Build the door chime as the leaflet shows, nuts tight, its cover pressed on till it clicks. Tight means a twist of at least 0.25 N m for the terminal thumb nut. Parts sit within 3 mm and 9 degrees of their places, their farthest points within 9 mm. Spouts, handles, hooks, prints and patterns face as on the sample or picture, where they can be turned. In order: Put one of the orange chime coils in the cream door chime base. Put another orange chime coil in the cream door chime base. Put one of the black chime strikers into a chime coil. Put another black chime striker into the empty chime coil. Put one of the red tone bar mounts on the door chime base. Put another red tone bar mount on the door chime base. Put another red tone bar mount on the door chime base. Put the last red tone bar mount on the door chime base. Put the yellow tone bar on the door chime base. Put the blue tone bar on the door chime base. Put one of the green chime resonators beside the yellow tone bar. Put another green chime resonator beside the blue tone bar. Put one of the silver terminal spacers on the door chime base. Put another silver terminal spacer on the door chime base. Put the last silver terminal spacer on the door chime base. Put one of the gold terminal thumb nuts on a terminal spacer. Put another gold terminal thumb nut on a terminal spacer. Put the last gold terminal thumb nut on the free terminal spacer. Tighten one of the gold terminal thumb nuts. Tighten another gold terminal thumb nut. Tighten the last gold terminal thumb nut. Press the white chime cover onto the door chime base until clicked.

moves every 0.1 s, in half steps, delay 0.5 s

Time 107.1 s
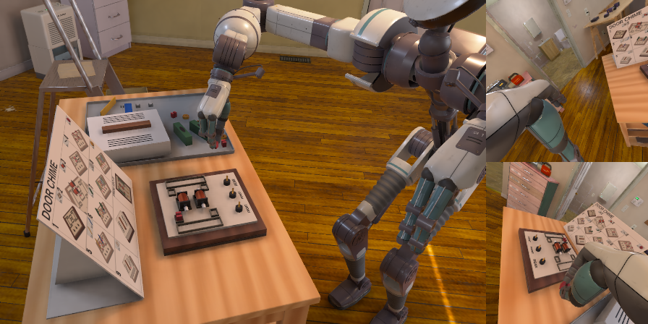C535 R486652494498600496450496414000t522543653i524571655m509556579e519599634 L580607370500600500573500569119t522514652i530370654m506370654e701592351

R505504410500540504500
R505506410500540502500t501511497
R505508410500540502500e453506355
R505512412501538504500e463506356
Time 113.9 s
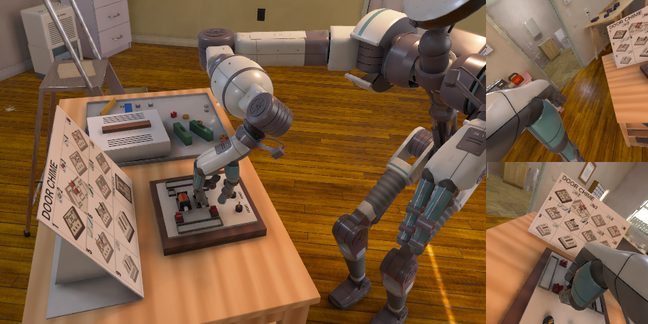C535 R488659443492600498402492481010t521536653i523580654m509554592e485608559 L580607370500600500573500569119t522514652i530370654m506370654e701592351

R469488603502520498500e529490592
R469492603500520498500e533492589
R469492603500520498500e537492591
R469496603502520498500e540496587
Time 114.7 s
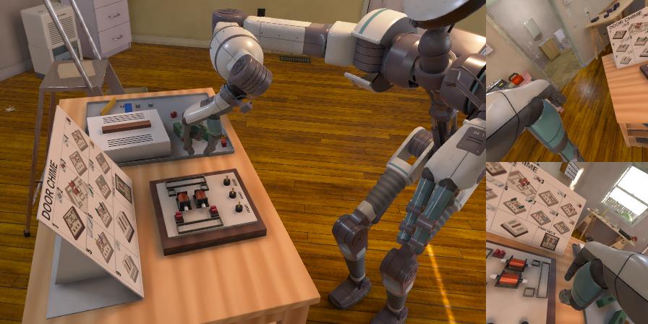C535 R475651484494600499401494509010t521536653i523580654m509554592e493602595 L580607370500600500573500569119t522514652i530370654m506370654e701592351

R469500603500520498500
R469502603500520500500
R469504603502518500500
R469506603502518498500
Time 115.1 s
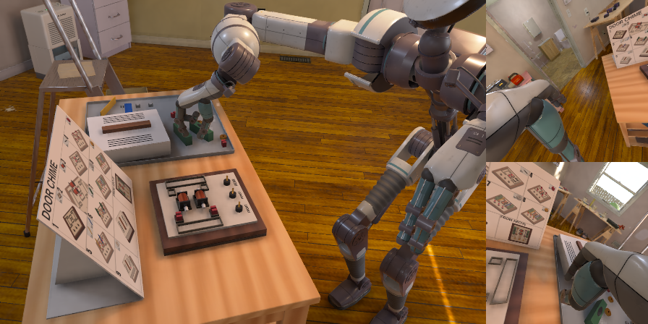C535 R469650507495600500403496523010t521536653i523580654m509554592e503601614 L580607370500600500573500569119t522514652i530370654m506370654e701592351

R469508601500520498500
R469508601498520500500
R471512603500520500500
R471514603500520500500
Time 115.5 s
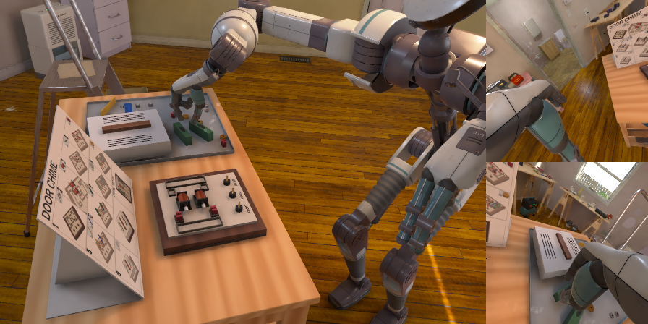C535 R462650528496600500407497537010t521536653i523580654m509554592e515599630 L580607370500600500573500569119t522514652i530370654m506370654e701592351

R471518601500518500500
R472524595500518500500e544496532
R473528587500516500500e537500525
R480534566500512500500e526502517
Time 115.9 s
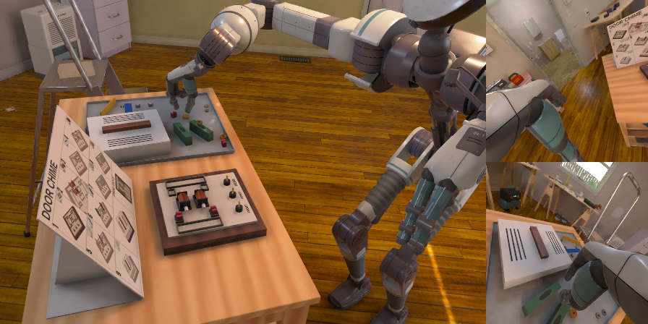C535 R456652550498600500413498549010t521536653i523580654m509554592e527598641 L580607370500600500573500569119t522514652i530370654m506370654e701592351

R489542543500508500500
R496534518500504500500
R499516506
hold
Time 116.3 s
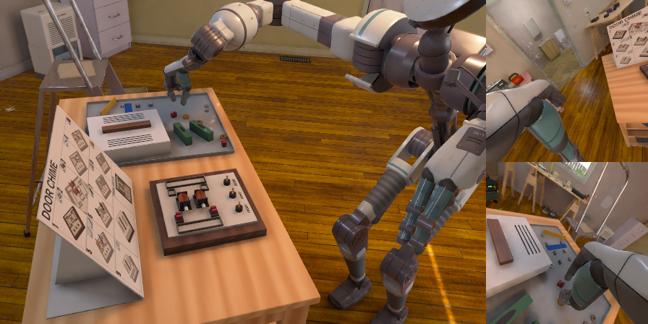C535 R450657571499600500420499561010t521536653i523580654m509554592e538597650 L580606370500600500573500569119t522514652i530370654m506370654e701592351

hold
R498502500
R491510493
R486518484
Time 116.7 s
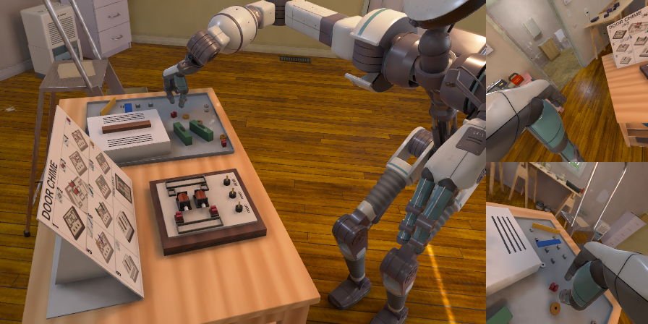C535 R448664579499600500424500564010t521536653i523580654m509554592e541597652 L580607370500600500573500569119t522514652i530370654m506370654e701592351

R486524484
R491526489
R497524496
R498520498
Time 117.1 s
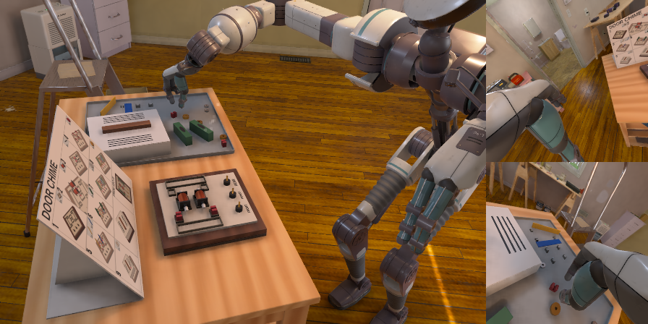C535 R448664579499600500424499565010t521536653i523580654m509554592e541597652 L580606370500600500573500569119t522514652i530370654m506370654e701592351

R500516500
R500512500
R500508500
hold
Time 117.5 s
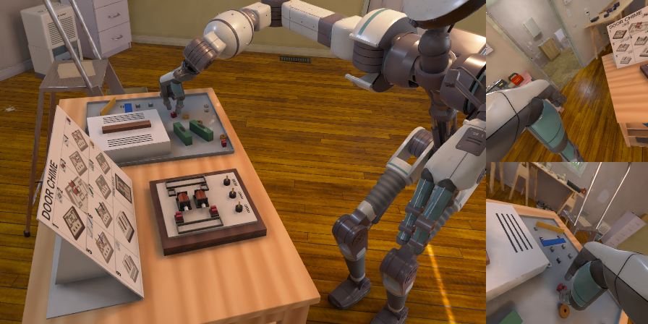C535 R445669576499600500424499564010t521536653i523580654m509554592e538597650 L580607370500600500573500569119t522514652i530370654m506370654e701592351

hold
hold
Rt500503500i500498500
Rt500504500i500497500
